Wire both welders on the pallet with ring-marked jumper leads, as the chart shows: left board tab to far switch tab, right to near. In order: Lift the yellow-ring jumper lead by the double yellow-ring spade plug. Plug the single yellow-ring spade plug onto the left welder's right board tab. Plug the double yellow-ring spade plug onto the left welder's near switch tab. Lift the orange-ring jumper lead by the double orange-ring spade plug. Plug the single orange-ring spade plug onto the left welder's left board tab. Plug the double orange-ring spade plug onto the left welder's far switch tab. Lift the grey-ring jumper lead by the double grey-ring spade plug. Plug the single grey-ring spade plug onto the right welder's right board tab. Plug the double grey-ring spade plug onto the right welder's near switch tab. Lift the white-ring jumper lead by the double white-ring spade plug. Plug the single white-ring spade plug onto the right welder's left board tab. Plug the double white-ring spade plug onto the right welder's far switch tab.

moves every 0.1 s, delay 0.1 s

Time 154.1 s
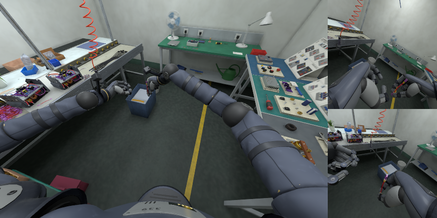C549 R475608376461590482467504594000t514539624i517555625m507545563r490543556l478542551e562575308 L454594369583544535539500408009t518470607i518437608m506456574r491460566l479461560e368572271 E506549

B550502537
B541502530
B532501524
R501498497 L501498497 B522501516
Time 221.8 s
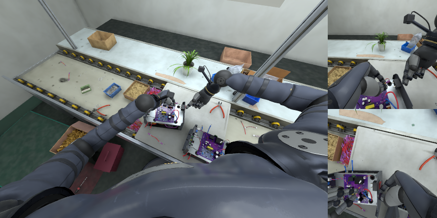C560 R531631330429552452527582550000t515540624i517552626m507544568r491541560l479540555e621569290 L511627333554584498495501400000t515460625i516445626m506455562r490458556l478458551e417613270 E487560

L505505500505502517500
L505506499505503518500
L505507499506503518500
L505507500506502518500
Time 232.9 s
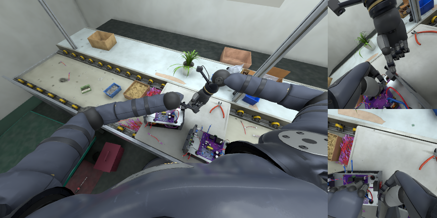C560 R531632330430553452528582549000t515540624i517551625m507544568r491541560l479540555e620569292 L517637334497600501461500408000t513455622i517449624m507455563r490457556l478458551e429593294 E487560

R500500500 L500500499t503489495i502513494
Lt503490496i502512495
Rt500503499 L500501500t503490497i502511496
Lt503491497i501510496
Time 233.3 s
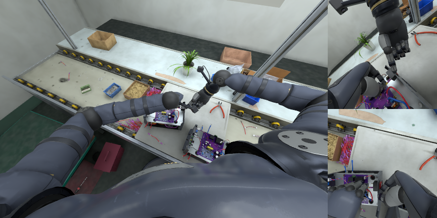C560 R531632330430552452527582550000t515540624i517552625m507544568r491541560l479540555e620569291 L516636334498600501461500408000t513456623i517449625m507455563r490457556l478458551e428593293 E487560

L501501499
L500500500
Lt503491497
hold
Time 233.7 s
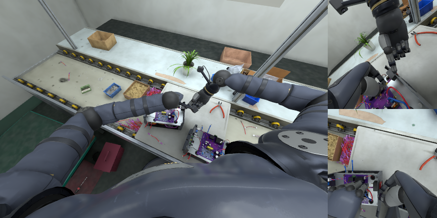C560 R531632330430552452527582550000t515540624i517552626m507544568r491541560l479540555e620569291 L516636334498600501461500408000t513456623i517449625m507455563r490457556l478458551e428593293 E487560

hold
L500500500
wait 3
R500500500
Lt503493497i502508497m500500501r500500501l500500501
Lt502501499i500500499m500501505r500502504l501502503
R501500500 L500501500t502509501i499493501m500501509r500502508l501501505
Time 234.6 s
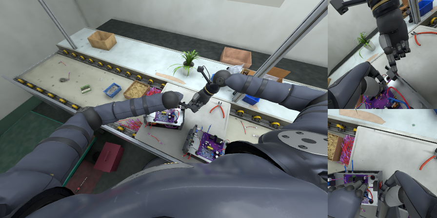C560 R531632330429552452527582550000t515540624i517552626m507544568r491541560l479540555e620569291 L516636334498600501460500408000t513456623i517449625m507455563r490457556l478458551e428593293 E487560

R502499500 L501502501t501511502i498490501m500500508r500501505l500502504
R503497500 L501501501t501511502m500500506
R503495500 L501500501t501510502r500500502l500500502
R502490500 L500497500t502510502l501500502
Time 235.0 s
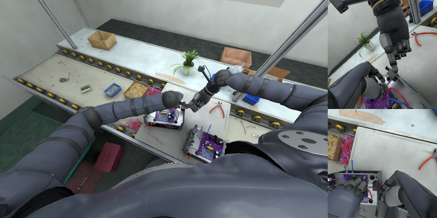C560 R532631330429552452527582550000t515540624i517552626m507544568r491541560l479540555e621569290 L516636334498600501460500408000t514463623i516440625m507456573r490459562l478460556e428593293 E487560

R502485499 L500492500r500500502
R501478499 L499480500t501503500r500500502l500500501
R500474500 L500468500t500497500l500500501
R500478500 L500465500t499496499r500501501
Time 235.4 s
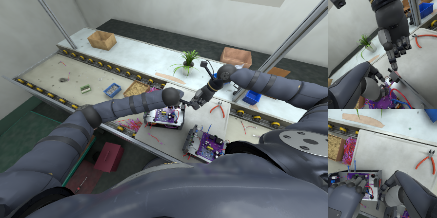C560 R532623330429552452527582550000t515540624i517552626m507544568r491541560l479540555e622566289 L516630334498600501460500408008t516471625i515439626m507456574r490459565l478460558e428591294 E487560

R500485499 L500468500
R500492500 L500481500l501501501
L500493500t500499500
hold
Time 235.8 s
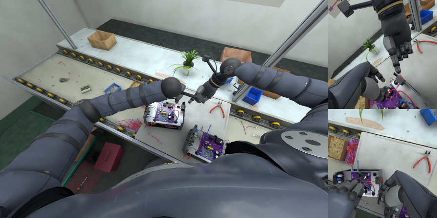C560 R533617330429552452527582550000t515540624i517552626m507544568r491541560l479540555e622564289 L517619334498600501460500408005t515467624i515439626m507456574r490460566l479461559e429586297 E487560

hold
hold
Lt500505501i500493501
Lt500518503i499479503
Lt500534501i499466500
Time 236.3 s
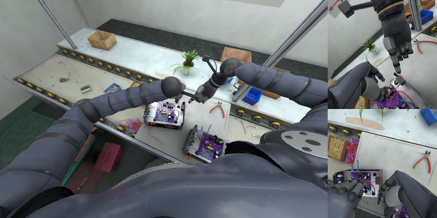C560 R533617330429552452527582550000t515540624i517552626m507544568r491541560l479540555e622564289 L517619334498600501460500408009t515470625i515435626m507456574r490460566l479461560e429586298 E487560

Lt500537498i500465497
Lt500527496i501476496
Lt500514497
hold
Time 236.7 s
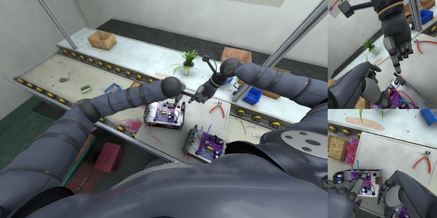C560 R533617330429552452527582550000t515540624i517552626m507544568r491541560l479540555e622564289 L517619334498600501460500408068t515509624i515395624m507456574r490460566l479461560e429586297 E487560

hold
hold
hold
R486497507505494501500t500502499i500498499r499500501 L485502500501497500500t500488501i499507501e487499498
R472495514510489502500t500497500i499503500m500500502r499500502l500500502 L470504500502494501500t500484500i499512501e475501494
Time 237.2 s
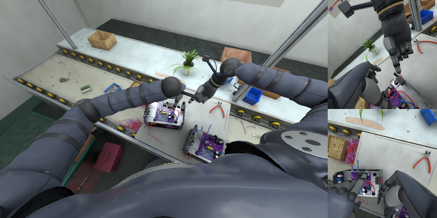C560 R532617330430553452527582551000t515540624i517552626m507544568r491541560l479540555e622564289 L516619334498600501461500408070t515511623i515396624m507456574r490460566l479461560e429586298 E487560

R465494517512487502500t500492500i498510500m500500505r500498503 L458506502502492501500t500486498i500512500e467503490
R464493518513487502500t500490500i498512500m500500506r500498503 L451507502501491500500t500490493e463503486
R465493517513487503500i499509500m500499503r500499503l500500502 L449507501502490501500i500509488
R465493517513487503500t500497500m500500502 L451506500502490501500t500497495i500506491
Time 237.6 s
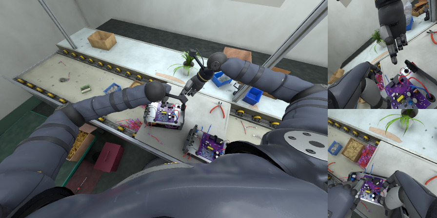C560 R518615338438560449512571569006t515532624i515561625m507544574r490539564l479540557e614570299 L497621335497600504473503404044t515492620i515411625m507456574r490460566l479461560e416587293 E487560

R466493517512487502500l500500502 L451506501502491501500t500495491i500503492
R466493517512486502500r500501501 L450507502502490501500t500496494i500501497
R465494517513487503500l500499501 L449507502502490501500t500496499i500504500r500500499l500499499e466496478
R465494517513487503500 L450507501502490501500t500499498i500502496r500499500l500499500
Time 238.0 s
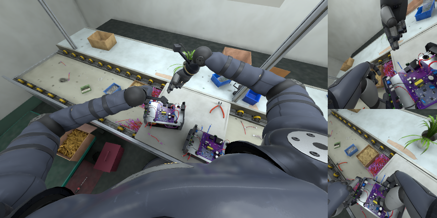C560 R503612346447567448493557582009t515530624i515564625m507544575r490540566l478540559e602575310 L475624336495600507488506401035t515487612i515418615m507456574r490460566l479461560e399589284 E487560

R466493517513487502500 L451506501502490501500t500498499i500501500
R466493516513487502500l501500500e473500517 L451507501502491501500t500496498i501503500m500500498r500500498l500500498
R466493516513487503500e473498516 L450507502502491501500t500501498i500500497m499500500r500501500l500501500
R466493517513487503500 L450507501502490501500t500500501i500501498
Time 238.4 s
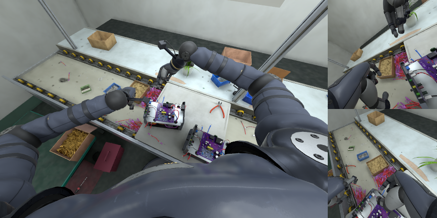C560 R490610352454574451476543587009t515530624i515564625m507544575r490540566l478539559e590576318 L455627336493599509500509400032t515485611i515420614m507456573r490459566l479460559e385587272 E487560

R466493517512487503500 L451508501502490501500t500498501i500503499m500500499r500500499l501500499e478492474
R466494516512487503500 L452511502503490501500t500501499i500499499m500500501r500499500l501500501e481492475
R466494516513487503500 L457521502502491501500
R467493517513487502500 L465531501502493501500t500503499r500500501l500500501
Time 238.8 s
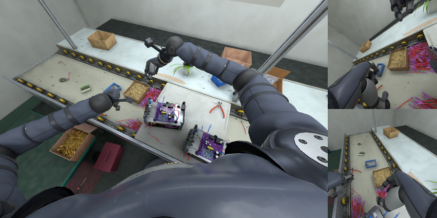C560 R475607360460581457456525587009t515530624i515564625m507544575r490540566l479539559e577576324 L434631337490599511515512402029t515484611i516423612m506456573r490460565l479461558e376583261 E487560

R468493516512488502500 L479540500
R469494515512488503500 L493547500
R473495514511489503500 L500550500e510518499
R478496511509491502500 L501549500e512518501
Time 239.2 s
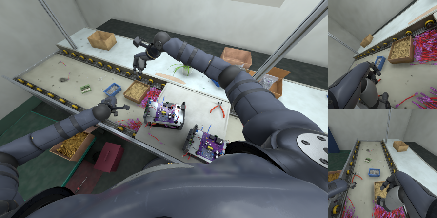C560 R459604369466588466437505578009t515530624i515564625m507544575r490540566l479539559e563575328 L424651338489599512521514403034t515487610i515420610m506456574r490460566l479461559e375588254 E487560

R487497506505495501500 L501545499e513518500
Rt501501501 L501540499e512516500
L500530499
L500520499
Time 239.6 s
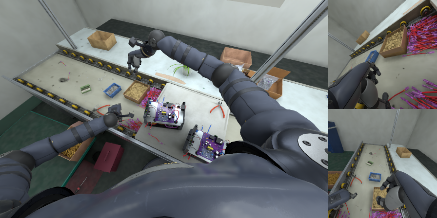C560 R454604371467589469432500573008t515530624i515564625m507544575r490540566l479539559e556574329 L424668338489599512521514403034t515487610i515420610m506456574r490460566l479461559e380595254 E487560

L501510500500499500500
hold
R500500500
hold
hold
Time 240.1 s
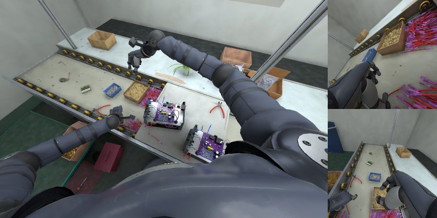C560 R454604371467589469433500574008t515531625i515564625m507544575r490540566l479539559e556574329 L424674337489599512522514403034t515487610i515420610m506456574r490460566l479461559e382598254 E487560

hold
L500509502
L500518504
L501520503
L500516502
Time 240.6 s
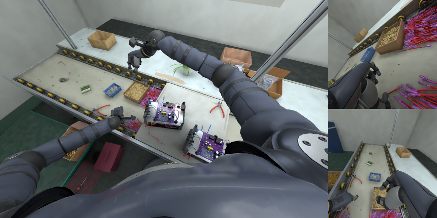C560 R454604371467589469433500574008t515531625i515564625m507544575r490540566l479539559e556574329 L424678339489599511522514403034t515487610i515420610m506456574r490460566l479461559e384600255 E487560

L499509506
L498502511
L497500513
L497500514
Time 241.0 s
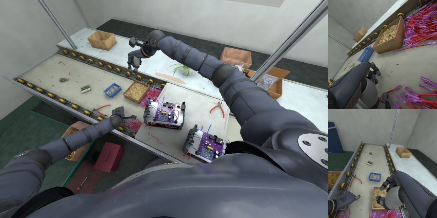C560 R454604371467589469433500574008t515531625i515564625m507544575r490540566l479539559e556574329 L423682342489599511522514403034t515487609i515420610m506456574r490460566l479461559e387602256 E487560

L497500514
L497499511e502497509
L499493503e497494503
L501486495e492494496
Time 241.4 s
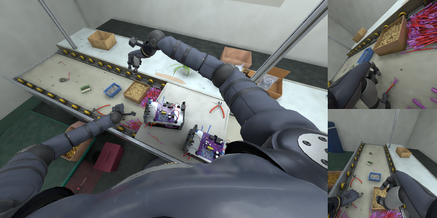C560 R454604371467589469433500574008t515531625i515564625m507544575r490540566l479539559e556574329 L422681347488599511522514403034t515487610i515420610m506456574r490460566l479461559e388601260 E487560

L502485492e491494494
L502488492
L501493496
hold
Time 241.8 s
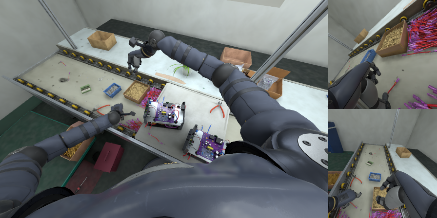C560 R454604371467589469432500574008t515531625i515564625m507544575r490540566l479539559e556574329 L423675344489599512522514403034t515487610i515420610m506456574r490460566l479461559e385599258 E487560

hold
hold
L503500500499498499500t501496497i501504497
L507500501498495497500t502488497i502511497
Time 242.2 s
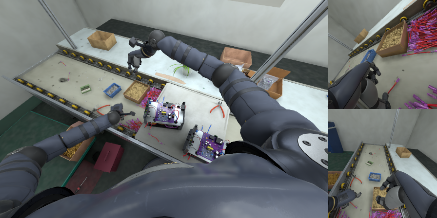C560 R454604371467589469433500574008t515531625i515564625m507544575r490540566l479539559e556574329 L423675344489599511522514403033t515487610i515420610m506456574r490460566l479461559e385599258 E487560

L508501501497494496500t502488497i502511498
L508502501497494496500t501490499i501511500
L507502502498494496500t500493500i500505500
L508501502498494496500i500504500
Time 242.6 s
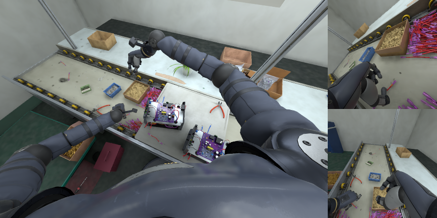C560 R454604371467589469433500574008t515531625i515564625m507544575r490540566l479539559e556574329 L426676344494600507531508405014t517473606i517434608m506456574r490460566l479461559e387600260 E487560

L508501501497494496500t500501500
L507501501497494496500t500505499i501505499m500500499r500500499l500500499
L507501501498495497500t500501500i500501500m501500500r500500501l501500500
L506501501498495497500t500499499i500501499m501500500r500500501l501500500
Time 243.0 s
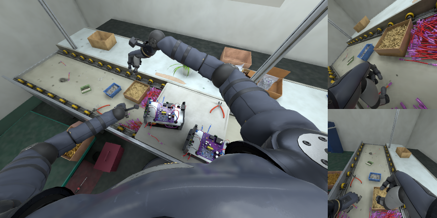C560 R454604371467589469433500574008t515531625i515564625m507544575r490540566l479539559e556574329 L430677345499600502540503408012t517474606i518437608m506456574r490460565l479461559e390602262 E487560

Lt500495499i500503499m500500499r500500499l500500499
L501500500t501500500i500501500m499500500r500500499l500500501
Lt500498500i500502500l500499500
Lt500499501i499498501m500500501r500500501l500500501
L501501500
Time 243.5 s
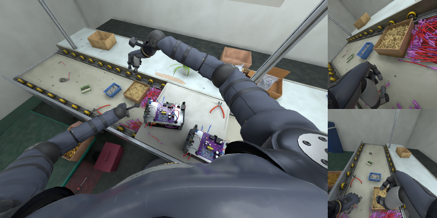C560 R454604371467589469433500574008t515531625i515564625m507544575r490540566l479539559e556574329 L431677345501600501543500410008t517470606i518439607m506457574r490460565l479461559e392603263 E487560

L501506501i500498500
L501512501i500499500
L501513500
L501511499
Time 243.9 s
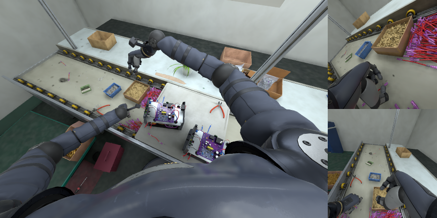C560 R454604371467589469433500574008t515531625i515564625m507544575r490540566l479539559e556574329 L431680345501600501543500410008t517469607i518437608m506456574r490460566l479461560e393604263 E487560

L501509499
L500506500e502500502
L500503500e500498503
hold
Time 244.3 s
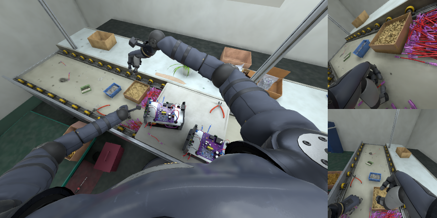C560 R454604371467589469433500574008t515531625i515564625m507544575r490540566l479539559e556574329 L432684345501600501543500410008t517469607i518437608m506456574r490460566l479461560e395605263 E487560

hold
Lt500496500i500504500
L500501500t500495500i500505500
L500500500
Li500505500
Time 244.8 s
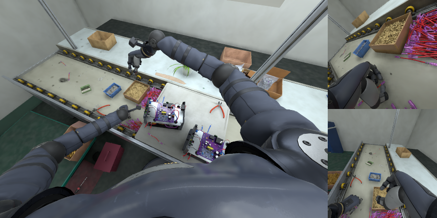C560 R454604371467589469433500574008t515531625i515564625m507544575r490540566l479539559e556574329 L432684345501600501543501410003t517466606i518440607m506456574r490460566l479461560e395605264 E487560

Li500505500
Lt500499500
Lt500498500i500505500
Lt500501499i500501499
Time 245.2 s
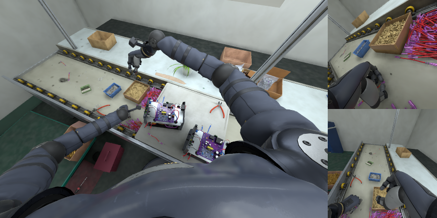C560 R454604371467589469433500574008t515531625i515564625m507544575r490540566l479539559e556574329 L432683345501600501543500410000t517464607i519444608m506456574r490460566l479461560e395604264 E487560

L500500500t501498498i501502498m500500498r500499498l500499498
Lm500500497r500500497l501500497
Lt501497499i501503499m500500497r500500497l501500497
L500499500i500503499m500500497r500500497l501500497
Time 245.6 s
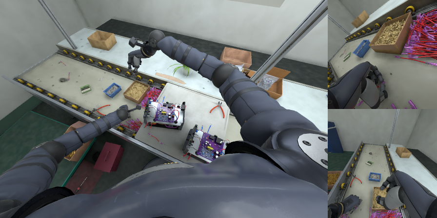C560 R454604371467589469433500574008t515531625i515564625m507544575r490540566l479539559e556574329 L432683345501600501543500410000t517464606i519445607m506456573r490459565l478461559e395604264 E487560

Lm500500497r500500497
Lt500497499m500500497r500500497l500500498
Lm500500497l500499498
R500500500
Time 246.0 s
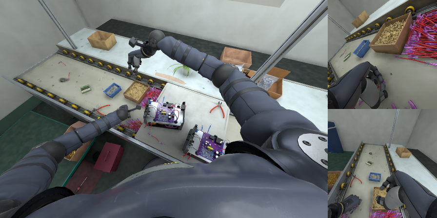C560 R454604371467589469433500574008t515531625i515564625m507544575r490540566l479539559e556574329 L432683345501600501543500410000t518464606i519446607m506456569r490460561l479461555e394604264 E487560

R500500501 L500496500m500499498r500499499l500499499
R501500502 L500491500
R501500501501501500500 L500483500
L500476500501500499500r499499499l500500499
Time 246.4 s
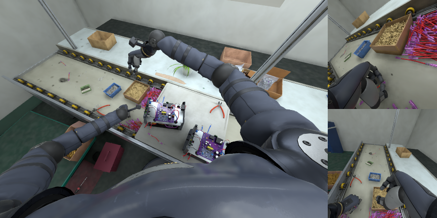C560 R454604371467589469432500574008t515531625i515564625m507544575r490540566l479539559e556574329 L432681345501600501543500410000t518464606i519446607m507455566r490459559l479459553e394604263 E487560

R500500500500500500500 L500463500503499495500
L499452500505498492500e478483492
L499447501506498490500e477480492
L500447501506499490500e479482491
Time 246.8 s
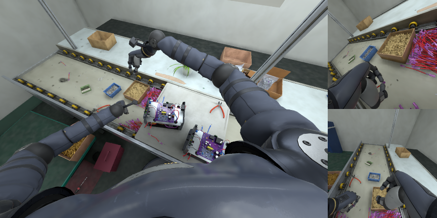C560 R455604372466589470433500574008t515531625i515564625m507544575r490540566l479539559e556574329 L432666346508600506545502411000t518464606i519446607m507455566r490458558l478459553e387599261 E487560

L501447501506499490500e481483490
L501447501506498490500e483483491
L500447501507498489500e484483490
L500448501507498489500e486484491
